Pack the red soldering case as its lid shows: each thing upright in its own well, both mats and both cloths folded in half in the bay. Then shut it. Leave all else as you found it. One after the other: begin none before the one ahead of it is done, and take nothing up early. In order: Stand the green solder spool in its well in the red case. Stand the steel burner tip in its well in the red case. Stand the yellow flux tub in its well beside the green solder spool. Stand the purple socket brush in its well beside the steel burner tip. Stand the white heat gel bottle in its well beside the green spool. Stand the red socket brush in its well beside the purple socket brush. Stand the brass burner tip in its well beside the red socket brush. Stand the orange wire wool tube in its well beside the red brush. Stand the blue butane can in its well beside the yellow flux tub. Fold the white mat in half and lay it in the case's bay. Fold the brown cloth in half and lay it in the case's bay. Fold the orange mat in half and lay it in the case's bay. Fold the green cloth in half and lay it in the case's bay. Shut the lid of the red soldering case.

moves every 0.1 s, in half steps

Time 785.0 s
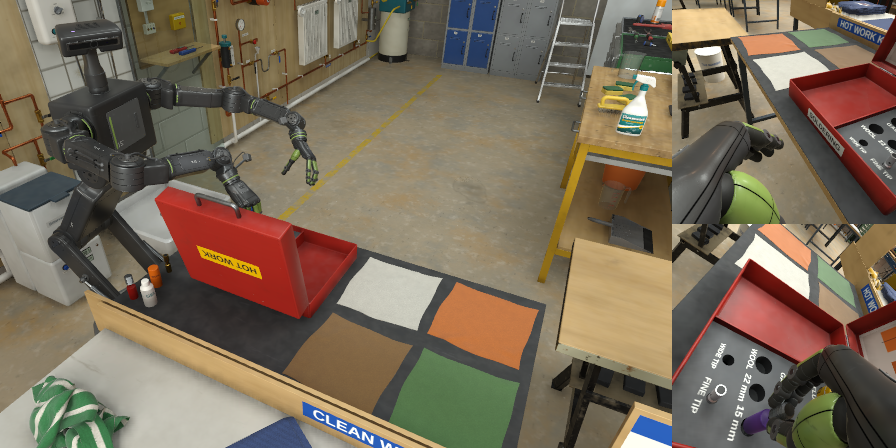C534 R430722581502600497579496439008t515535624i524557625m506559625r490543556l478542551e355659543 L463714640464579450418499557096t515512623i521394624m504394625r487393622l472396602e396669717

R498502499
R498502499
R496502499
hold
hold
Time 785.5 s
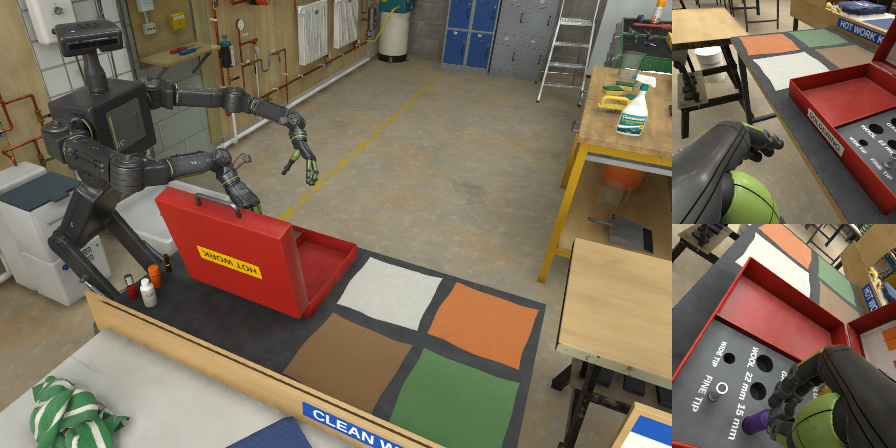C534 R430723581502600497579496439008t515535624i524557625m506559625r490543556l478542551e355660543 L463714640464579450418499557096t515512623i521394624m504394625r487393622l472396602e396669717

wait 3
R498498499
R498500499
R498502499
R498502499
R498502499
R498502499
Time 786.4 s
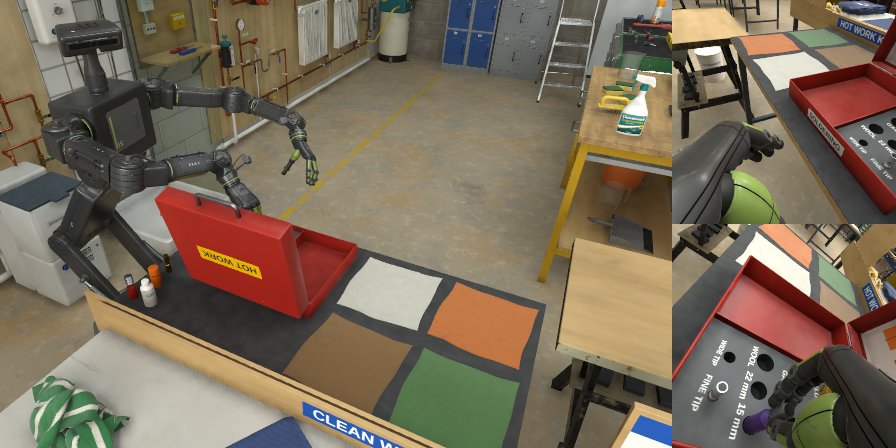C534 R430724580502600497579496439008t515535624i524557625m506559625r490543556l478542551e355661543 L463714640464579450418499557096t515512623i521394624m504394625r487393622l472396602e396669717

R498504501
R498506501
hold
hold
hold
R496500499
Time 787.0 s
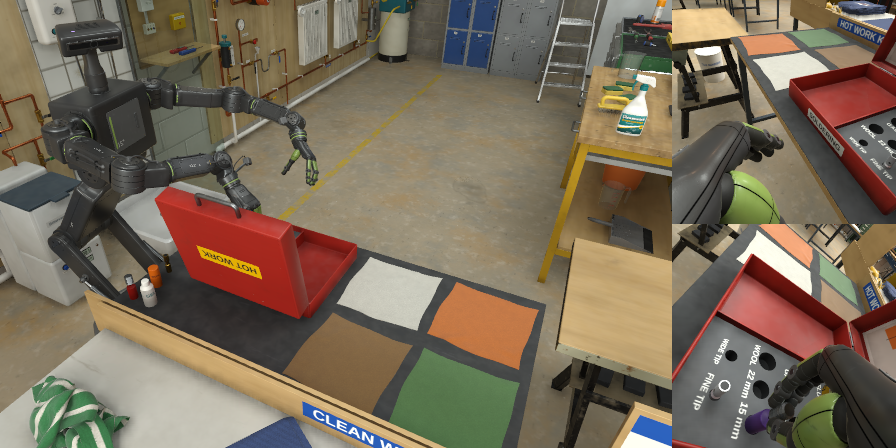C534 R430725581502600497579496439008t515535624i524557625m506559625r490543556l478542551e355661543 L463714640464579450418499557096t515512623i521394624m504394625r487393622l472396602e396669717

R496504499
R498508499
R498508499e504500505
R498508499
R498506499
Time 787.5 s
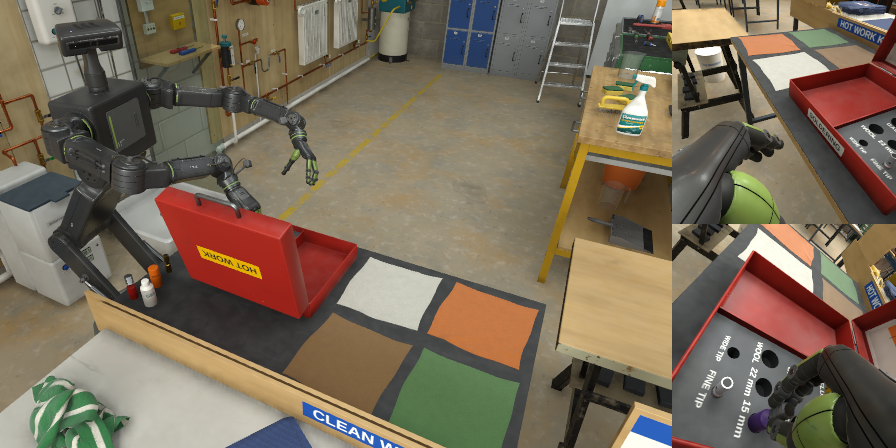C534 R430728580502600497579497439008t515535624i524557625m506559625r490543556l478542551e355662544 L463714640464579450418499557096t515512623i521394624m504394625r487393622l472396602e396668717

R498508499
R498506499
R498504501
R498502501
hold
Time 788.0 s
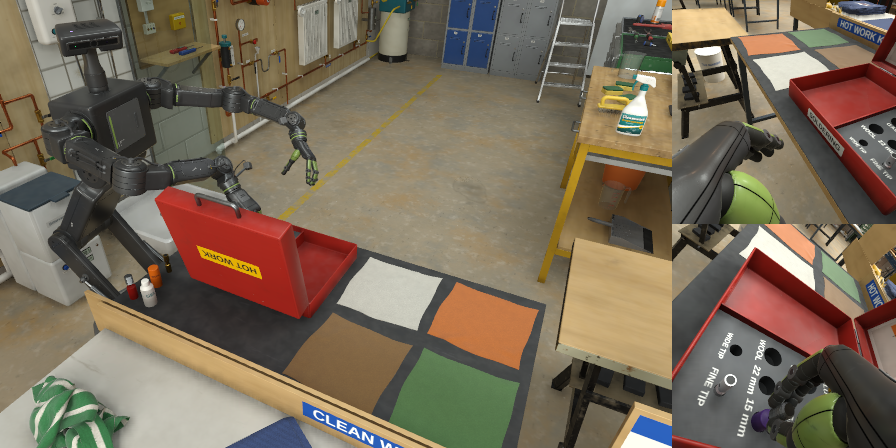C534 R430729581502600497579496439008t515535624i524557625m506559625r490543556l478542551e355663544 L463714640464579450418499557096t515512623i521394624m504394625r487393622l472396602e396668717

hold
Rt500505498i500498499m500497498
Rt501500500i500499500m500499500
Rt500498500i500502500m500502500
Rt500496500i500505500m500504500
Rt499491500i501511500m500510500r500499502l500499501
Rt500491500i500510500m500509500r500498506l500500503
Rt500495500i500506500m500505500r500499505l500499504
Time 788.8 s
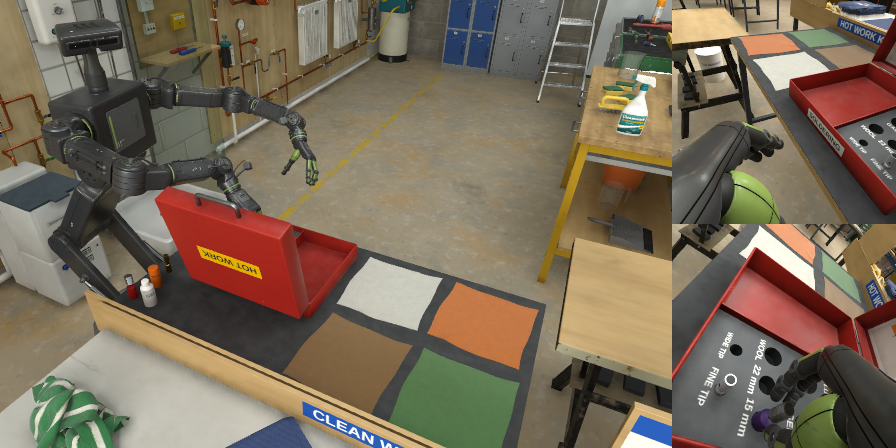C534 R430729581502600497579497439022t515529624i524565625m506566625r490542557l478541551e355663544 L463714640464579450418499557096t515512623i521394624m504394625r487393622l472396602e396668717

Rr500499503l501498506
Rm500499500r500500502
Rr500500502l500500502
Rr500500502l500500502
Rr500500502
Rr500500502
Rr500500502
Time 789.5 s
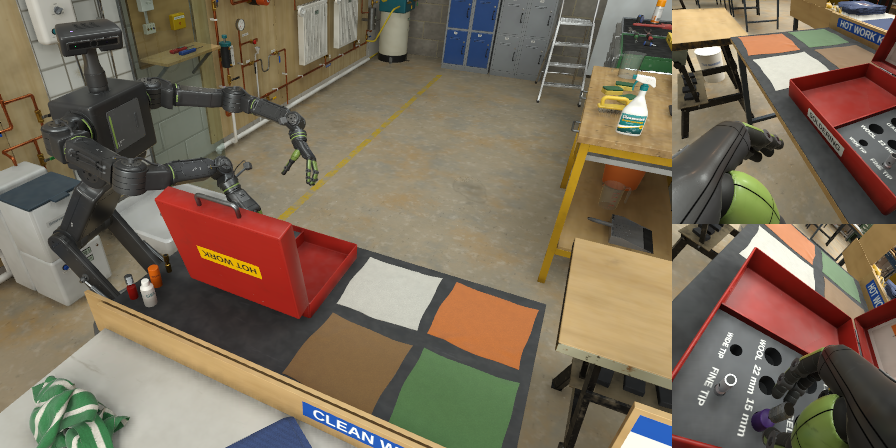C534 R430729581502600497579496439028t515526624i524568625m506568625r490541564l478540559e355663544 L463714640464579450418499557096t515512623i521394624m504394625r487393622l472396602e396668717

Rr500500502
hold
R498496499
R498490499
R498484499
R496480499
R496478499
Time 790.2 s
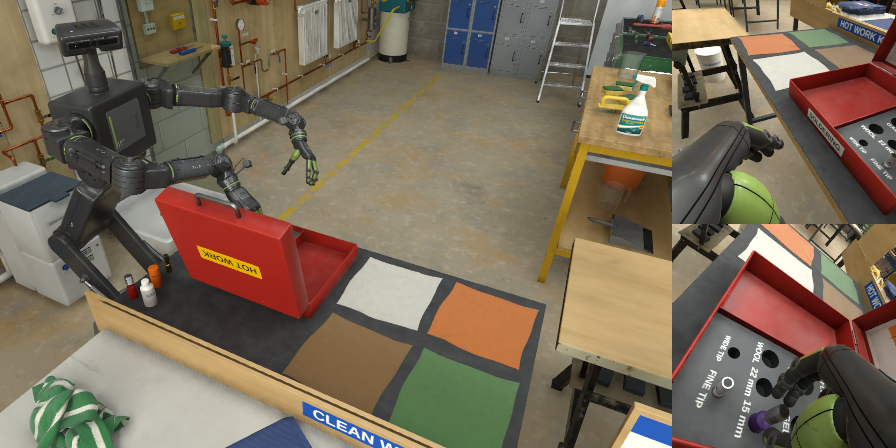C534 R430727581502600497579496439028t515526624i524568625m506568625r490541566l478540559e355662543 L463714640464579450418499557096t515512623i521394624m504394625r487393622l472396602e396668717

R498476499
R498474499
R498472499
R498478499
hold
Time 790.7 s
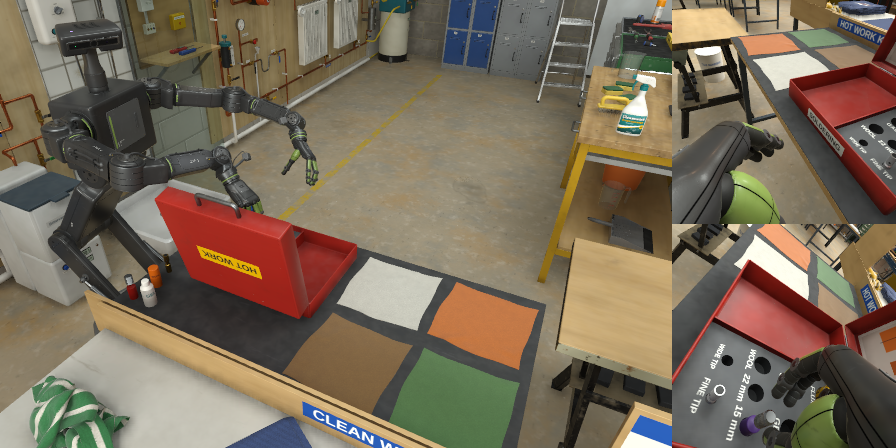C534 R430721581502600497579496439028t515526624i524568625m506568625r490541566l478540559e355659543 L463714640464579450418499557096t515512623i521394624m504394625r487393622l472396602e396668717

R498496499
hold
hold
R486496493502500499500t500488500i500512500m500512500
R472492489
R464490483502502501500e483488476
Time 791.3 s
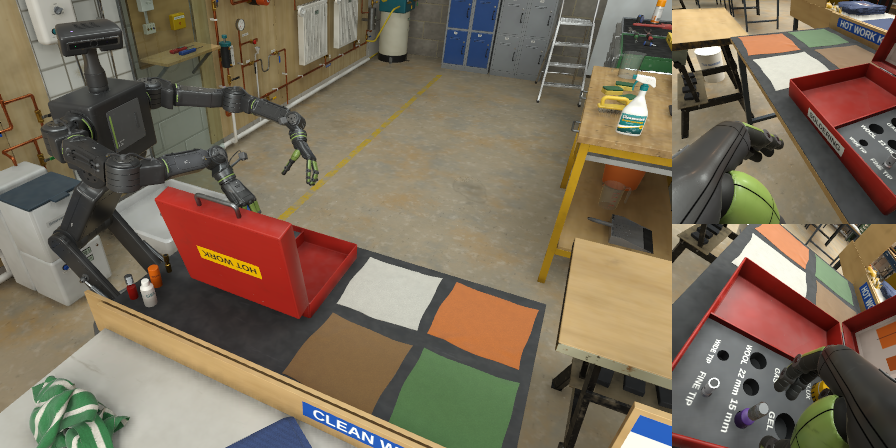C534 R426720579502600498579497439048t515516624i524579625m506578626r490541566l478540559e353659540 L463714640464579450418499557096t515512623i521394624m504394625r487393622l472396602e396668717

R460488482502504501500
R455488479502504501500
R452488478502504501500
R447492473503504503500
R442494470501504502500
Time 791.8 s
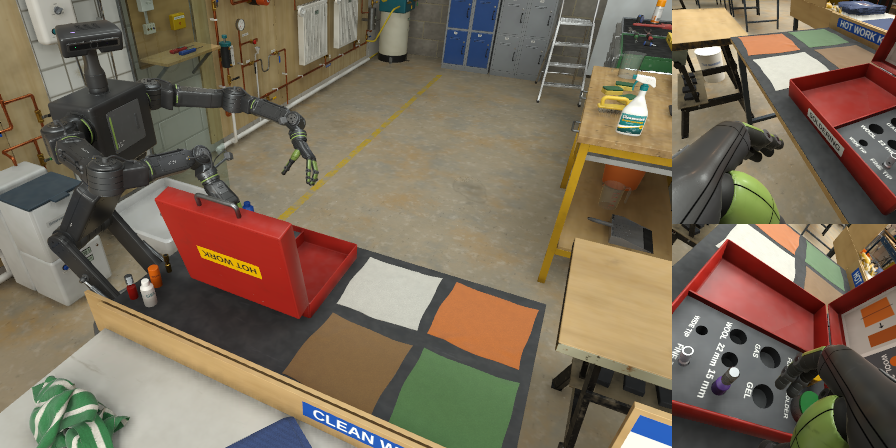C534 R413717573500600500577500436051t515514624i524580625m506580625r490541566l478540559e345656531 L463714640464579450418499557096t515512623i521394624m504394625r487393622l472396602e396669718

R437496465501506502500
R434496462501508502500
R431498459500508500500e448494460
R426498458500508500500e444490461
R426498458500508500500
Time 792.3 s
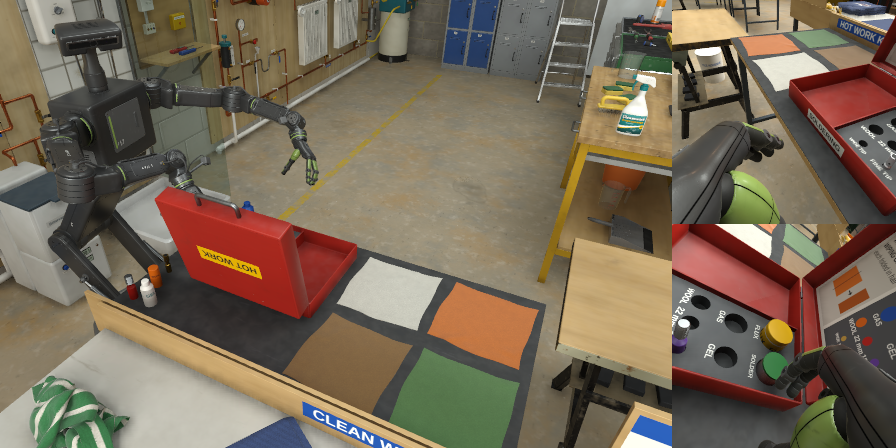C534 R395717562501600500572500431051t515514624i524580625m506580625r490541566l478540559e331655520 L463714639464579450418499557096t515512623i521394624m504394625r487393622l472396602e396668717

R428500455501508502500
R431500450501508502500
R433500446499510502500
R442500439498510501500
R451500433500510500500
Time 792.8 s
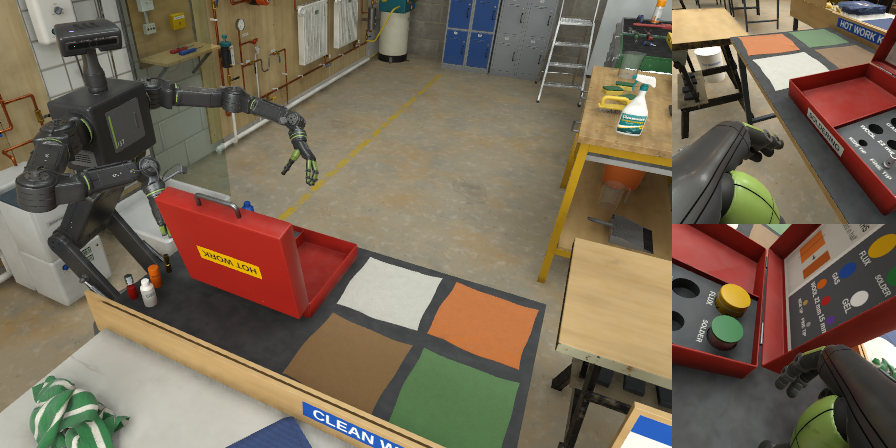C534 R378717547500600500566500425051t515514624i524580625m506580625r490541566l478540559e311656511 L463714639464579450418499557096t515512623i521394624m504394625r487393622l472396602e396669717

R458500429500510500500
R464500429500510500500e428492488
R467500432500510500500
R471498438500508500500
R472500441498508501500
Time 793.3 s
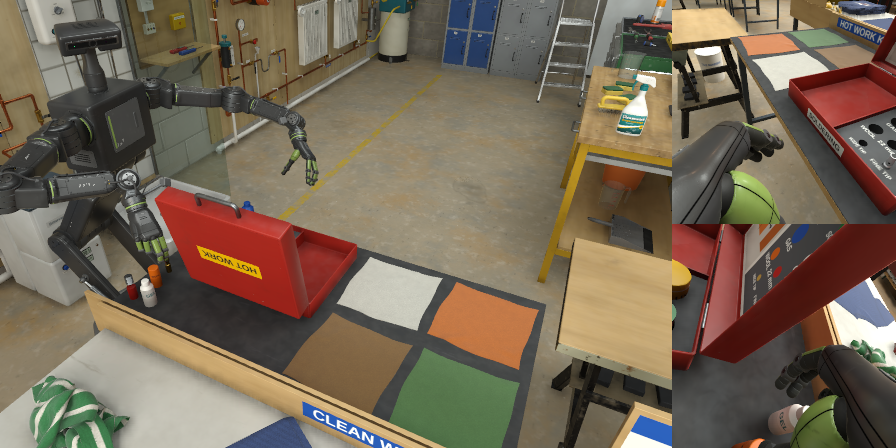C534 R369718528500600500559500419051t515514624i524580625m506580625r490541566l478540559e290655508 L463714639464579450418499557096t515512623i521394624m504394625r487393622l472396602e396668717

R474500449498508501500
R477500452500506500500
R480502458500506500500
R486508464
R490512470
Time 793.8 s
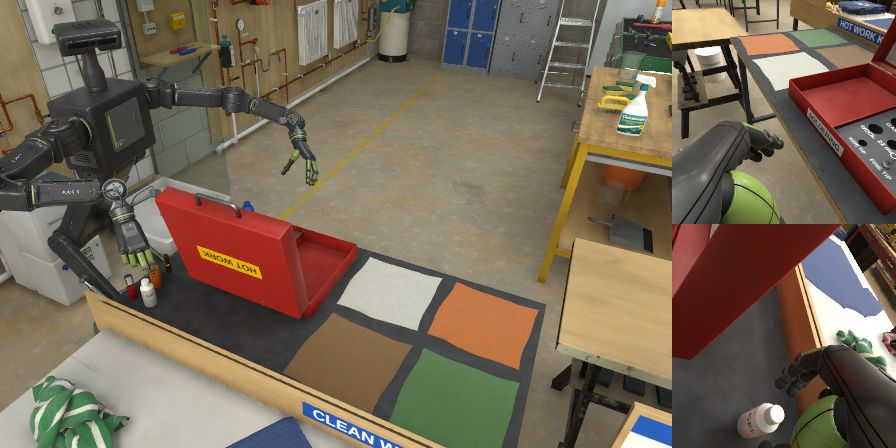C534 R364720516500600500555500416051t515514624i524580625m506580625r490541566l478540559e280655509 L462714639464579450418499557096t515512623i521394624m504394625r487393622l472396602e396668717

R494516477500502500500
R496516485
R497512490
R500508492
R499504496
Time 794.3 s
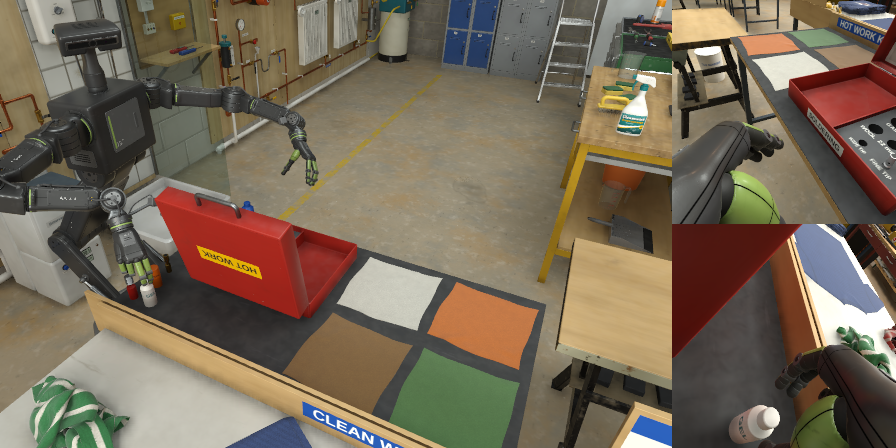C534 R363724512500600500554500416051t515514624i524580625m506580625r490541566l478540559e278656509 L463714639464579450418499557096t515512623i521394624m504394625r487393622l472396602e396668717

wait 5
R501496504
hold
hold
R499498502
hold
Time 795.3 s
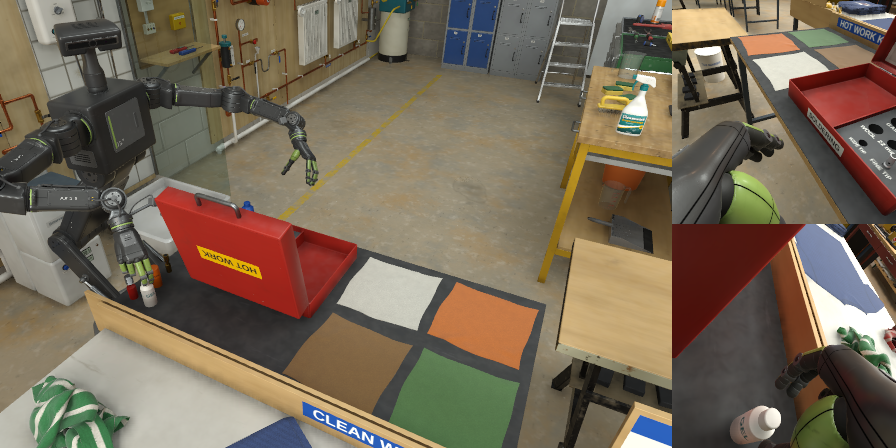C534 R363724512500600500554500416051t515514624i524580625m506580625r490541566l478540559e278656509 L463714639464579450418499557096t515512623i521394624m504394625r487393622l472396602e396668717

R497502503
R496508501
R496514501
R496518501
R496520501
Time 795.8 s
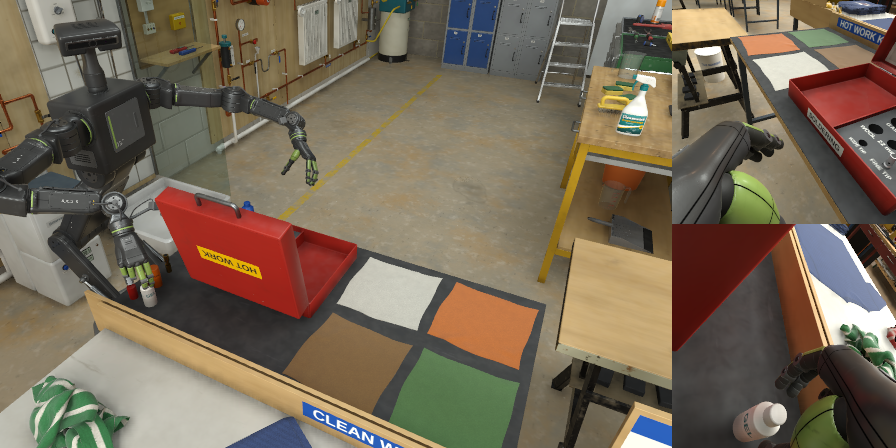C534 R363728512500600500554500416051t515514624i524580625m506580625r490541566l478540559e279656509 L463714639464579450418499557096t515512623i521394624m504394625r487393622l472396602e396668717

R498522501
R498522501
R498520501
R499518502
R499516502
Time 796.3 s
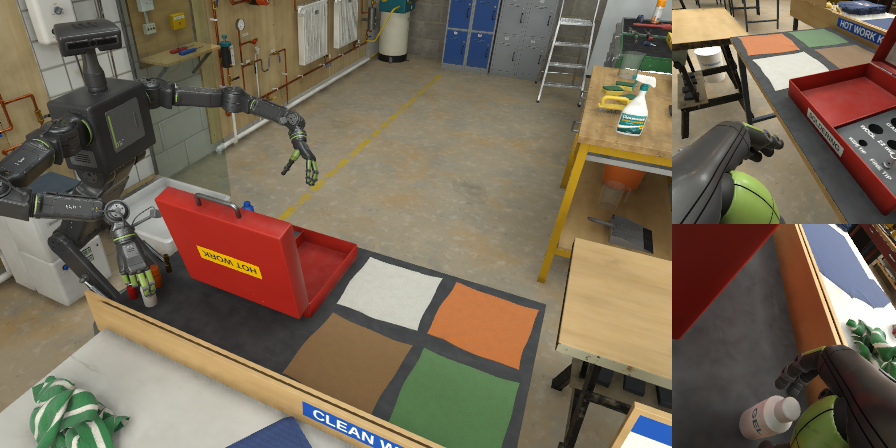C534 R363734512500600500554500416051t515514624i524580625m506580625r490541566l478540559e281658509 L463714639464579450418499557096t515512623i521394624m504394625r487393622l472396602e396668717

R499512502
R498510501
hold
R499500502
hold
hold
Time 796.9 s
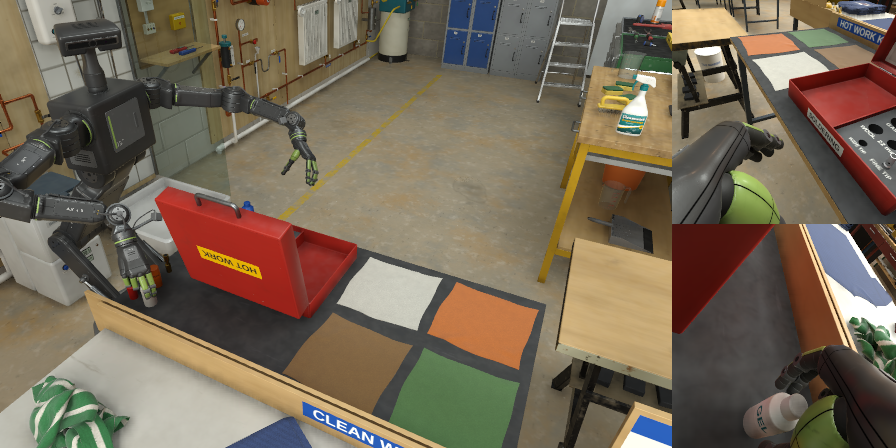C534 R363736512500600500554500416051t515514624i524580625m506580625r490541566l478540559e282658509 L463714639464579450418499557096t515512623i521394624m504394625r487393622l472396602e396668717

hold
Rt500506500i500495500m500495500
hold
Rt500506500i500495500m500495500
Rt500504500i500495500m500495500
Rt500504500i500495500m500495500
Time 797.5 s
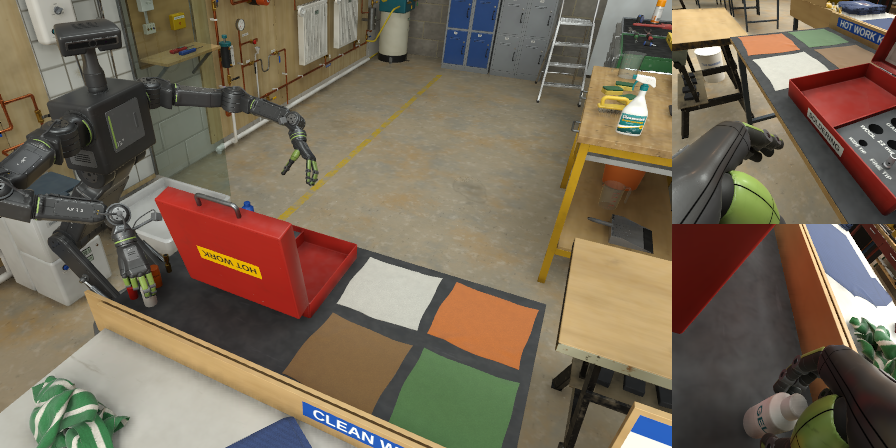C534 R363736512500600500554500416038t515521624i524573625m506573625r490541566l478540559e282658509 L463714639464579450418499557096t515512623i521394624m504394625r487393622l472396602e396668717

Rt500504500i500495500m500495500
Rt500504500i500495500m500494500
Rt500504500i500495500m500499500
Rt500501500i499499500m500499500
Rt500506498i499498499m500497498r500500499l501500500
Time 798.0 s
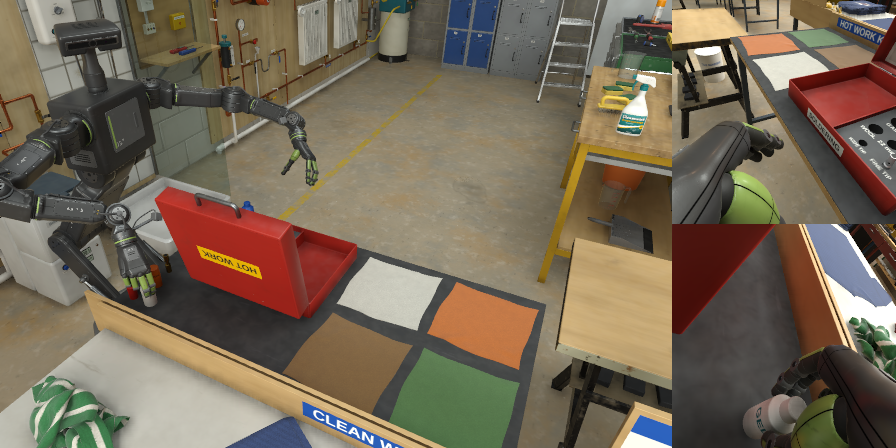C534 R363736512500600500554500416032t515523625i524569626m506571626r490541566l478540559e282658509 L463714639464579450418499557096t515512623i521394624m504394625r487393622l472396602e396668717

Rt501511498i499496499m500494498r500500497l501500498
Rt501512498i499495499
Rt501511498i499494499r500500497l501500497
Rm500493498r500500497
Rt501511497l501500498
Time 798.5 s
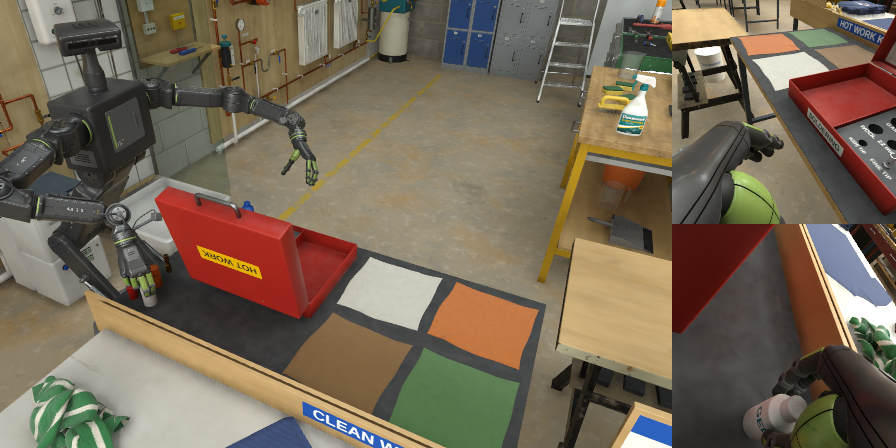C534 R363736512500600500554500416030t515524624i523569625m507570625r490540562l479540556e282658509 L463714639464579450418499557096t515512623i521394624m504394625r487393622l472396602e396668717

Rr500500497l500500498
hold
Rr500501497l500500498
Rr500501497l500501498
Rt500512497l500501498
Rr500501498l500501498
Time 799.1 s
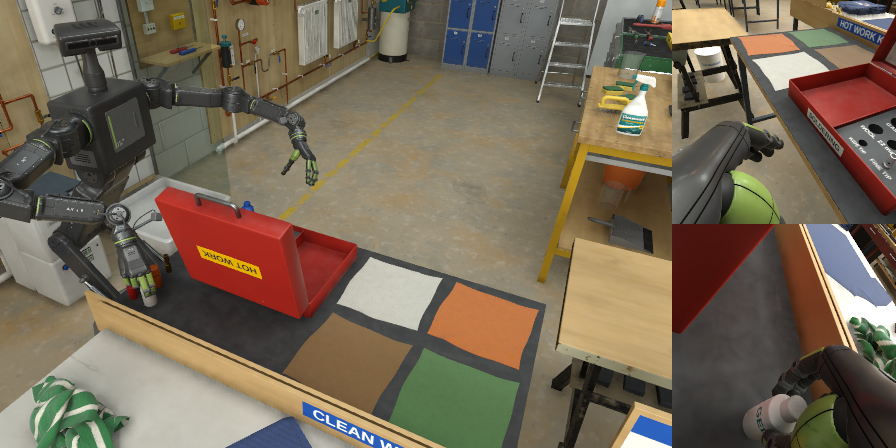C534 R363736512500600500554500416030t515524624i523569625m507569625r490541557l478541552e282658509 L463714639464579450418499557096t515512623i521394624m504394625r487393622l472396602e396668717

Rt500513497i500494498
hold
Rr500502499l500501499
hold
R498492501
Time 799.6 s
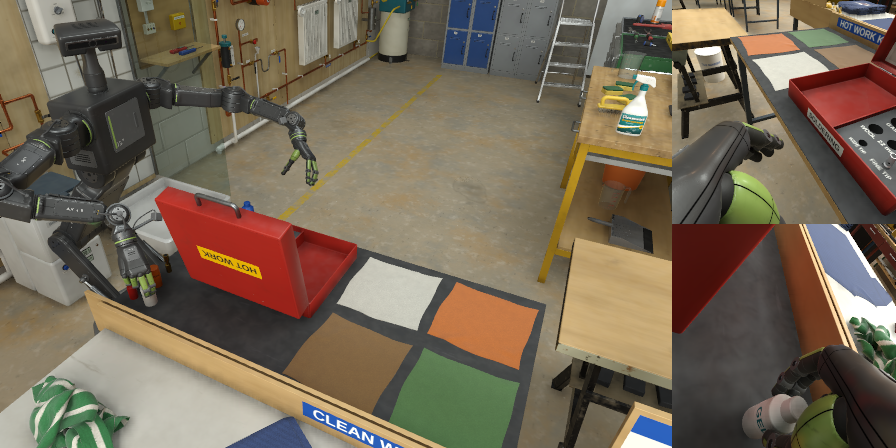C534 R363736512500600500554500416030t515524624i524569625m507569625r490543556l478542550e282658509 L463714639464579450418499557096t515512623i521394624m504394625r487393622l472396602e396668717

R498482501
R499472502
R499468502
R499462502
R501456502
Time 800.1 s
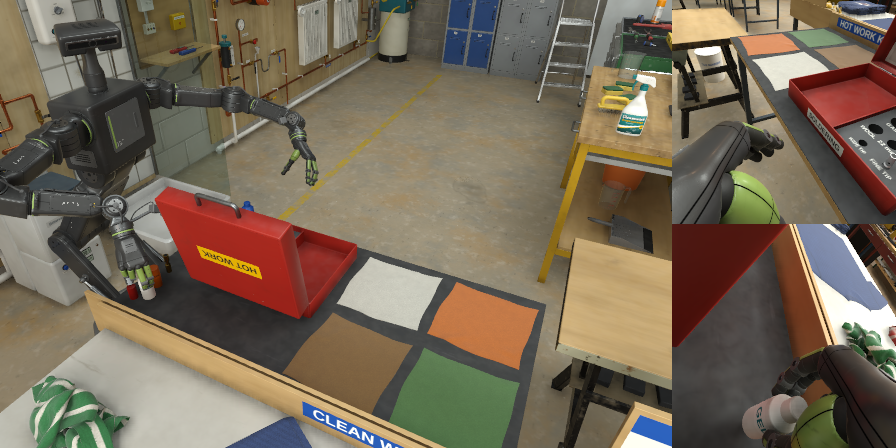C534 R363729512500600500554500416030t515524624i524569625m507569625r490543556l478542550e279657509 L463714639464579450418499557096t515512623i521394624m504394625r487393622l472396602e396668717

R501452504
R503448510
R513452524t502513498i499494499m499493498
R523460537
R533468551e553490496 Le501498498
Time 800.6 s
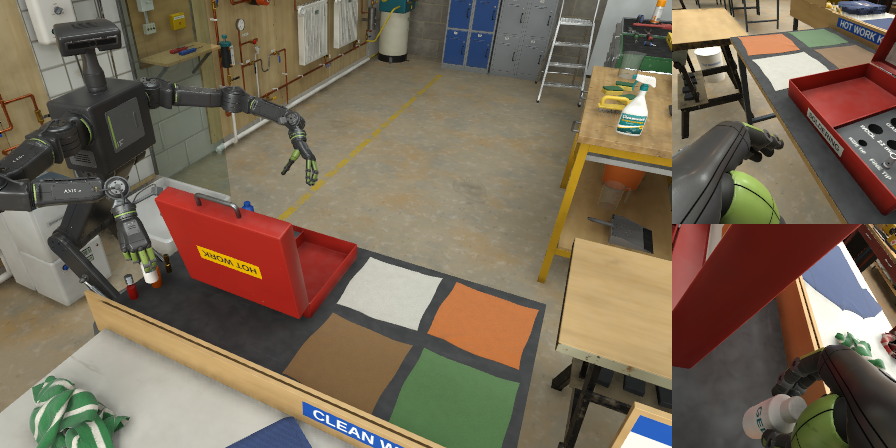C534 R367717518500600500554500416030t515524624i524569625m506569625r490543556l478542550e281656509 L462714639464579450418499557096t515512623i521394624m504394625r487393622l472396602e396668717

R535476559500498500500e564488497
R536480563500496500500 Le499506498
R533488568500492500500
R532492570500490500500
R532496570500488500500
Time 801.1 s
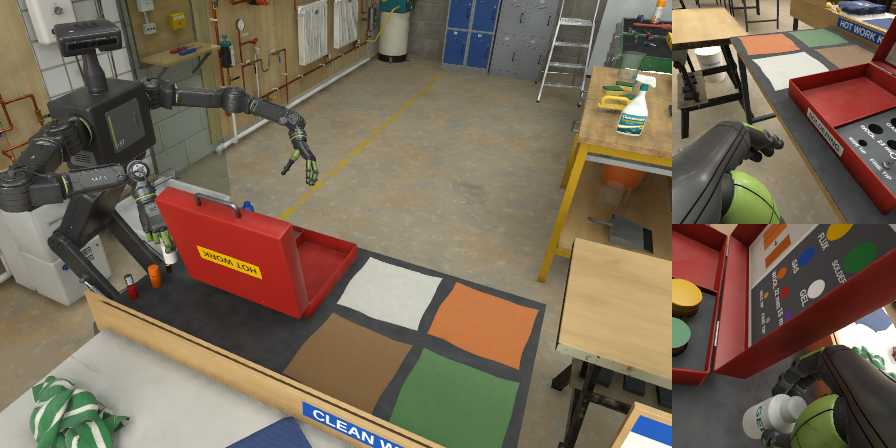C534 R376713535500600500559500419030t516524625i524569625m506569625r490543556l478542550e299654509 L463714639464579450418499557096t515512623i521394624m504394625r487393622l472396602e396669717

R529498569500486500500e563496512
R529498569500486500500e564496514
R531498568500486500500e564498516
R531498568500486500500e563498518
R536496563500486500500e565496524
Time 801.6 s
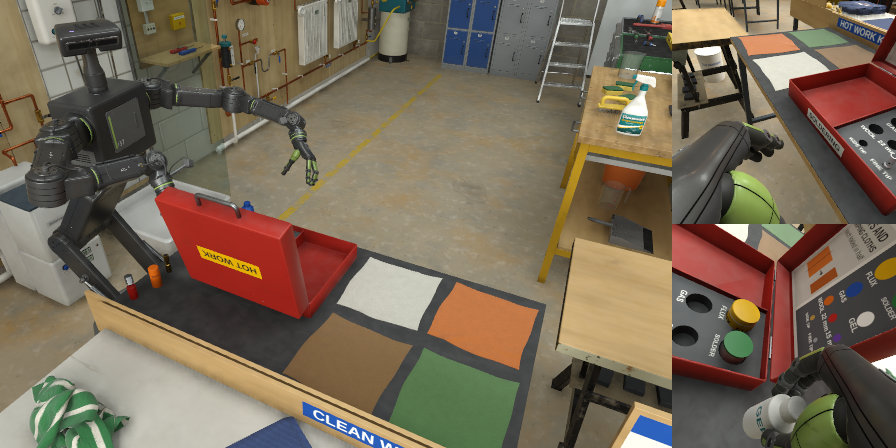C534 R385714554500600500570500428030t516524625i524569625m506569625r490543556l478542550e316653513 L463714639464579450418499557096t515512623i521394624m504394625r487393622l472396602e396669717

R544498556502484499500t500513497e561498527
R556498545502484499500
R564498530499488498500
R567498517499488498500
R569498510502488499500
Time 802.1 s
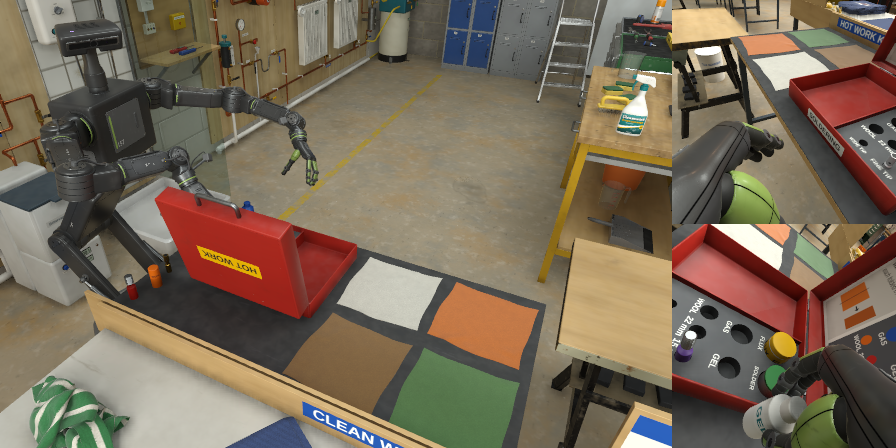C534 R402714563500600500578500438030t515524625i524569625m506569625r490543556l478542550e331653520 L463714639464579450418499557096t515512623i521394624m504394625r487393622l472396602e396669717

R568498504502490499500
R565498501499490498500e533498524
R560498500499492498500e534496526
R556498501499492498500
R546504502499492498500
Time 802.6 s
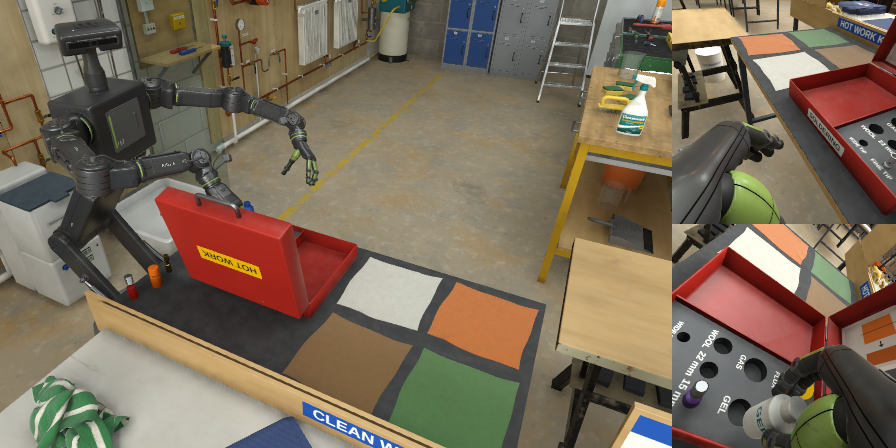C534 R419714564499600500583501444030t515524625i524569625m506569625r490543556l478542550e340654527 L463714639464579450418499557096t515512623i521394624m504394625r487393622l472396602e396669717

R534514501
R521524501501498498500
R508530500
R501528498500498500500
R498524499
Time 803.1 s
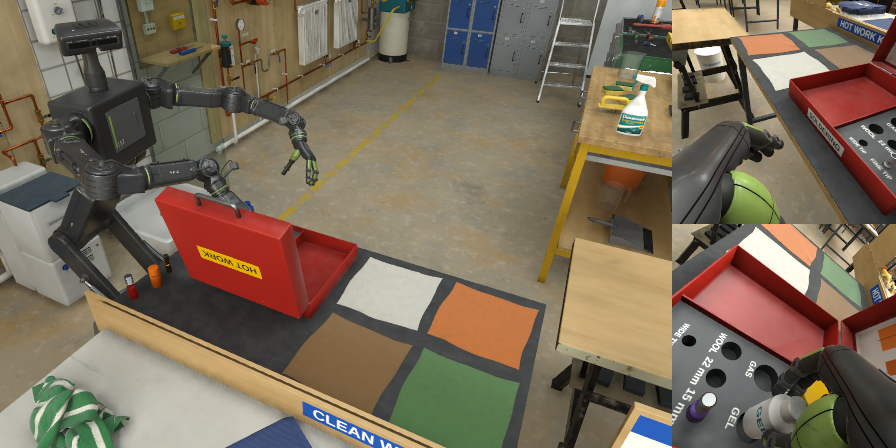C534 R425722564499600501585501447030t515524625i524569625m506569625r490543556l478542550e343658529 L463714639464579450418499557096t515512623i521394624m504394625r487393622l472396602e396669717

R498518499
R498512501
R498506501
hold
hold
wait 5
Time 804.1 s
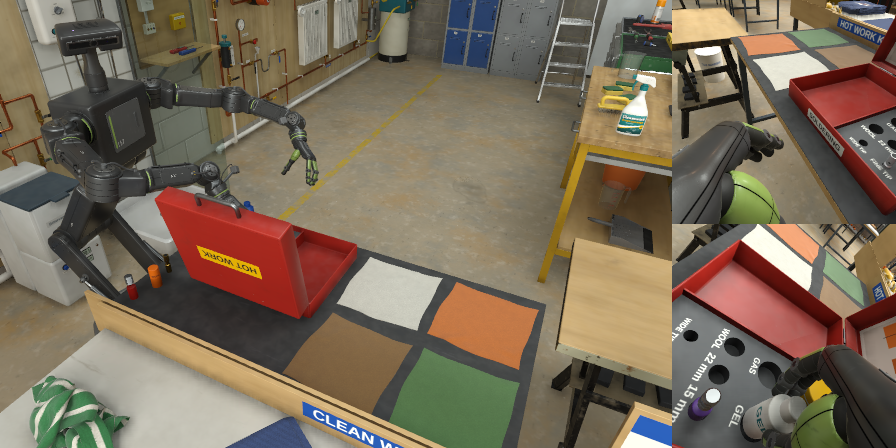C534 R425725564500600501585501447030t515524625i524569625m506569625r490543556l478542550e343660530 L463714640464579450418499557096t515512623i521394624m504394625r487393622l472396602e396669717

R495498497
hold
hold
hold
R498500501
hold
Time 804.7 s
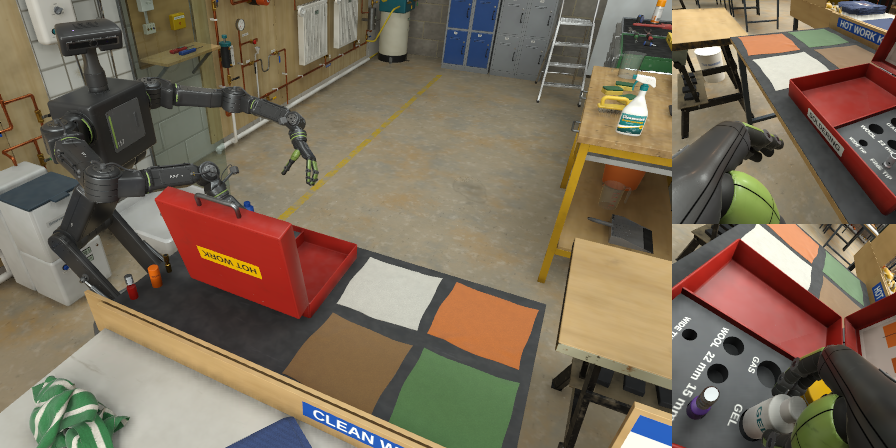C534 R424725564500600501585501447030t515524625i524569625m506569625r490543556l478542550e343660529 L463714639464579450418499557096t515512623i521394624m504394625r487393622l472396602e396669717

R498502499501500502500
R498502499t499513497
R498502499502500501500
R498502499
hold
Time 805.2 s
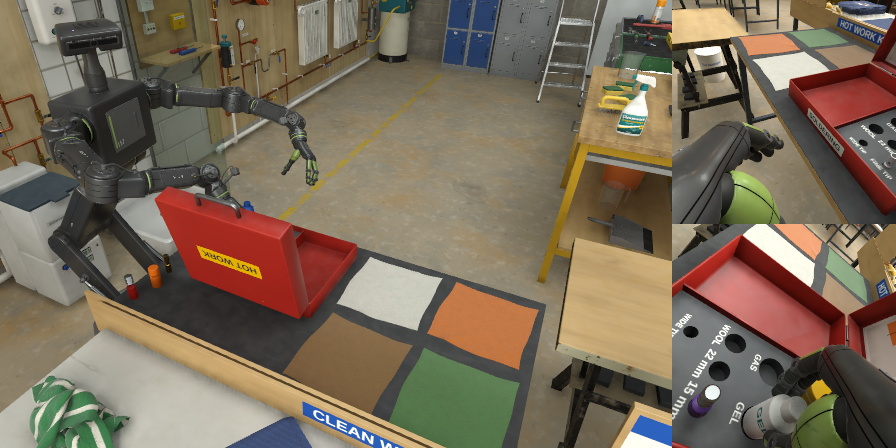C534 R424726564498600502585503447030t514524624i524569625m506570625r490543556l478542550e343660530 L463714639464579450418499557096t515512623i521394624m504394625r487393622l472396602e396669717

hold
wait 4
R498500501t502513497
hold
R498500501
R498502499
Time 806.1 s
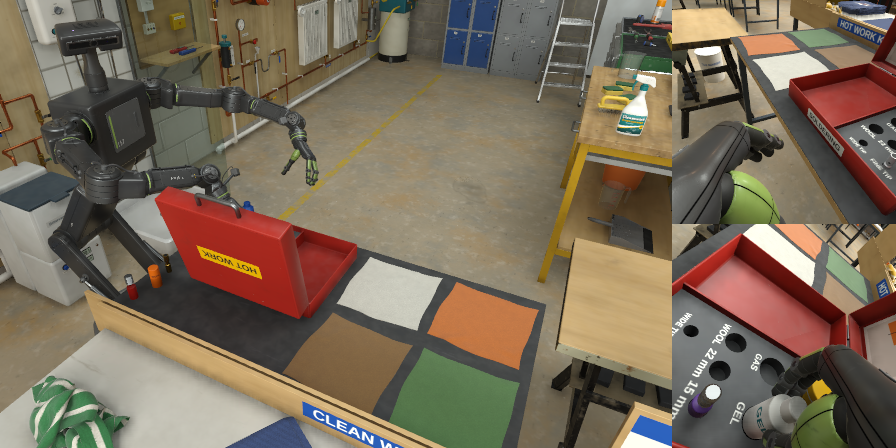C534 R424727563498600502585503447030t515524624i524569625m506569625r490543556l478542550e343661530 L463714640464579450418499557096t515512623i521394624m504394625r487393622l472396602e396669717

R498504499
R498504499
R498504501
R498502501
R498500501
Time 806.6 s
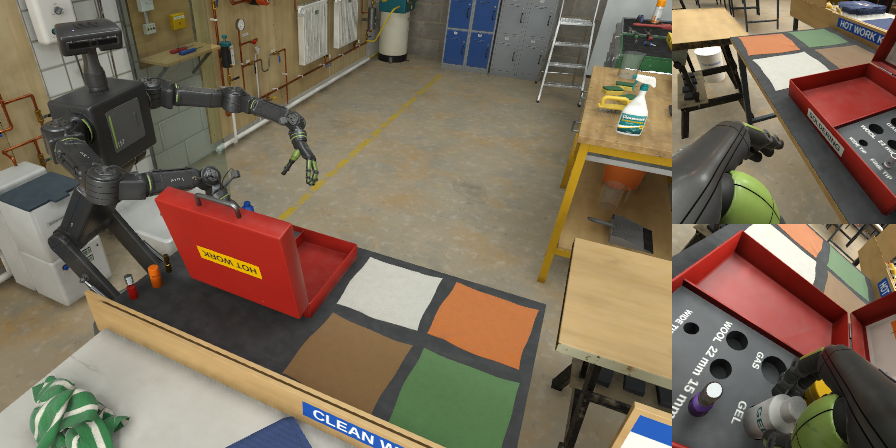C534 R424728563498600502585503447030t515524624i524569625m506569625r490543556l478542550e343662530 L463714639464579450418499557096t515512623i521394624m504394625r487393622l472396602e396669717

hold
hold
R496500501e502496501
R496504501e508498506
R498506501
R498506501
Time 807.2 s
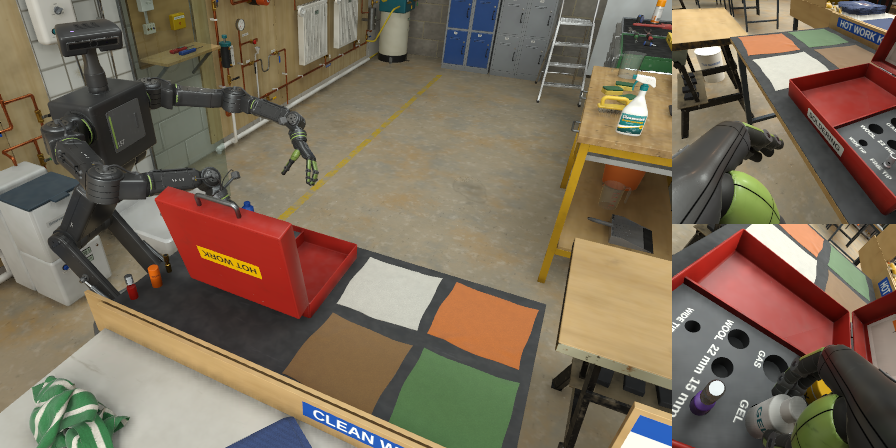C534 R424730563498600502585502447030t515524624i524569625m506569625r490543556l478542550e344661530 L463714640464579450418499557096t515512623i521394624m504394625r487393622l472396602e396669717

R496508501
R498506501
R498506501
R498506501
R498504499
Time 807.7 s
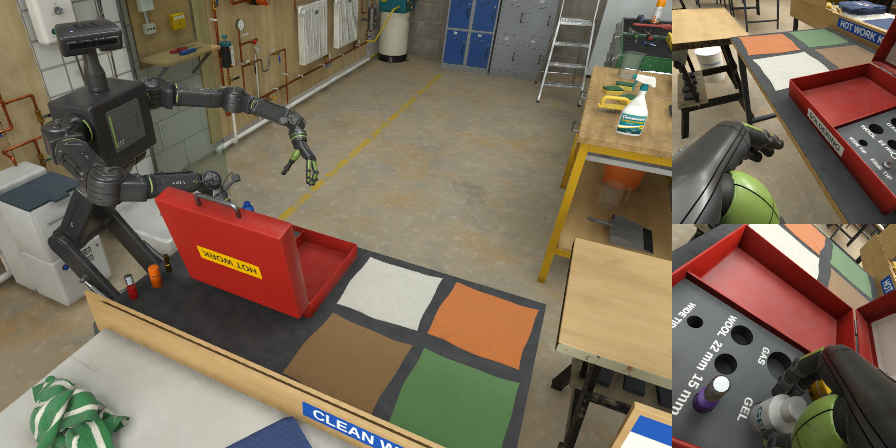C534 R424732564498600502585503447030t515524624i524569625m506569625r490543556l478542550e344663531 L463714639464579450418499557096t515512623i521394624m504394625r487393622l472396602e396669717

R498502499
hold
hold
Rt500506498i499497499m500497499
Rt499500500i500499500m500499500
Rt500498500i500502500m500502500
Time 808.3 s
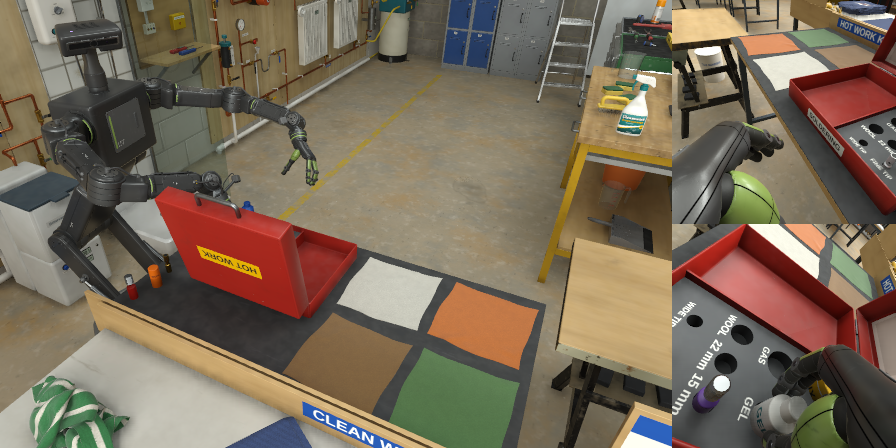C534 R424733564498600502585502447032t515522624i524569625m506570626r490543556l478542550e344663531 L463714640464579450418499557096t515512623i521394624m504394625r487393622l472396602e396669717

Rt500496500i500505500m500505500
Rt500493500i500509500m500508500r500499502l500499501
Ri500507500r500496504l501498505
R498498501t500496500r500499505l500499504
Rt501499500m500501500r500499503l501499506
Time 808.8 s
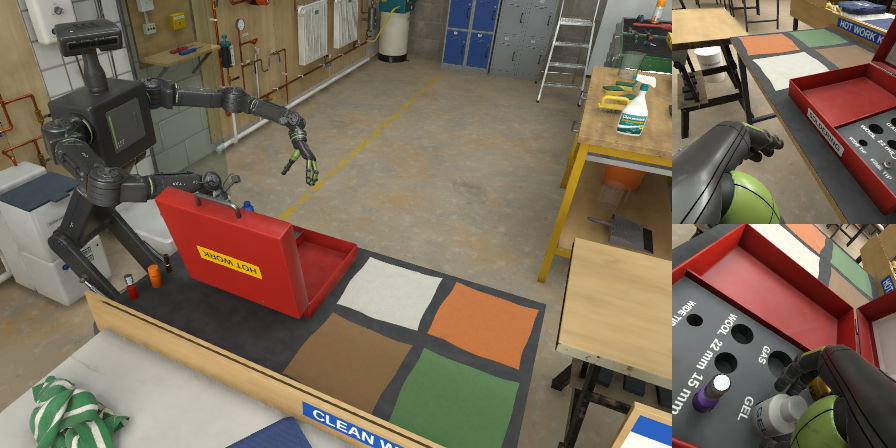C534 R424733564498600502585503447047t514516624i524577625m506578626r490541559l478540554e344663531 L463714639464579450418499557096t515512623i521394624m504394625r487393622l472396602e396669717

Rr499501505
Rl501499504
hold
Rr500500502
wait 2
R498494501r500499501
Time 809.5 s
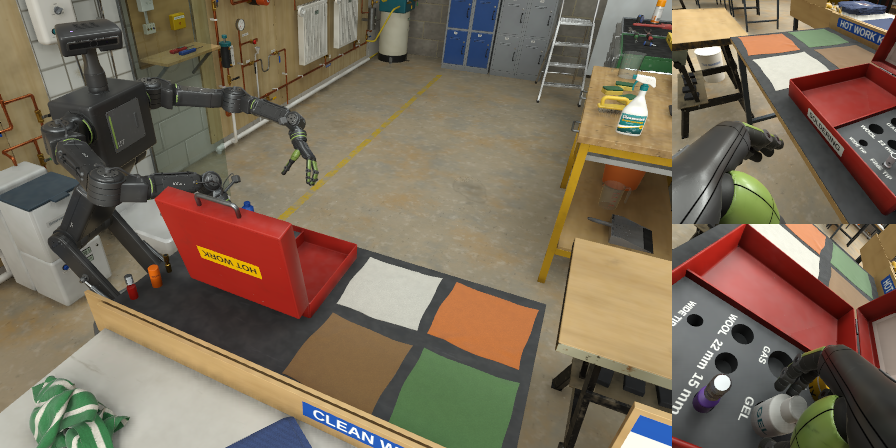C534 R424733564498600502585503447047t515516624i524578625m506578626r490541565l479539559e344663531 L463714640464579450418499557096t515512623i521394624m504394625r487393622l472396602e396669717

R498490501
R498484499
R498480499
R498476499
R498472501
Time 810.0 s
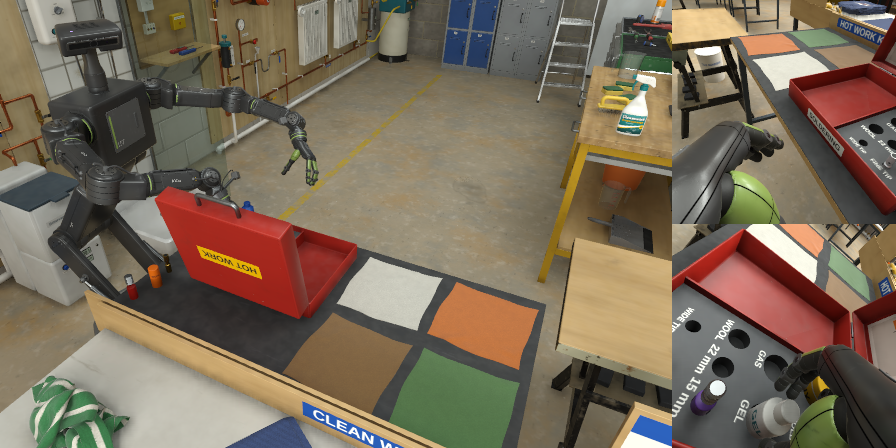C534 R424730564498600502585502447047t515516624i524578625m506578626r490540566l479539559e344661530 L463714640464579450418499557096t515512623i521394624m504394625r487393622l472396602e396669717

R498470501
R498468499
R498468499
R498470501
R496478501e502486501
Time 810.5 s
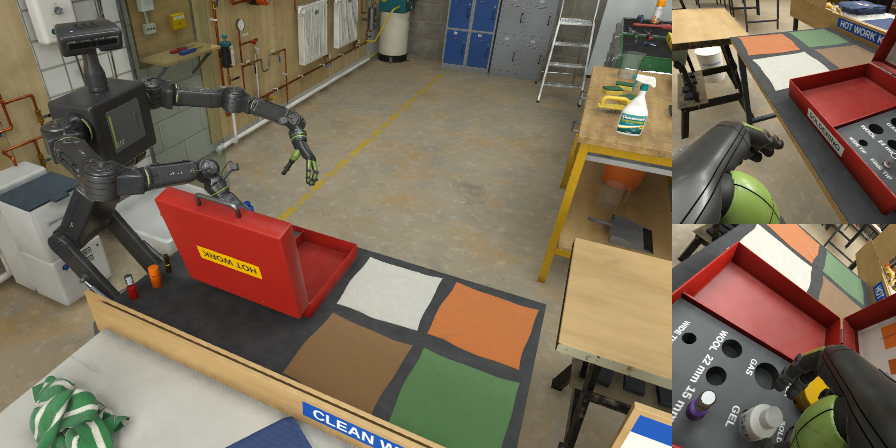C534 R424721564498600502585502447047t515516624i524578625m506578626r490540566l479539559e343658529 L463714640464579450418499557096t515512623i521394624m504394625r487393622l472396602e396669717

Re502490501
R498496501
hold
hold
R485496498500502500500t500502500i500499500m500498500
